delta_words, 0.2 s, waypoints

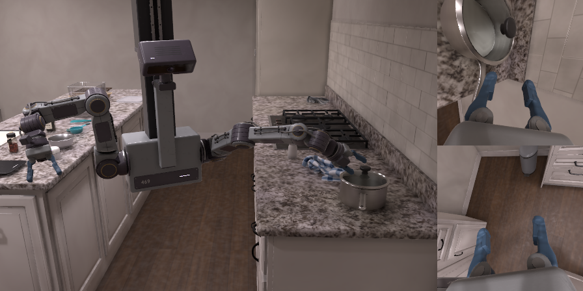R -561 471 1155, 31 79 -53, -92 11 -38, 72. L 471 511 1289, 81 56 18, 58 -78 -22, 44. Base. Camera 701, -1 32 95, 100 2 0

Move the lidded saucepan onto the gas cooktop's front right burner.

R right 0 L right 2 down 30 near 12 tipnear 3 cw 5 tipleft 1 B500500499
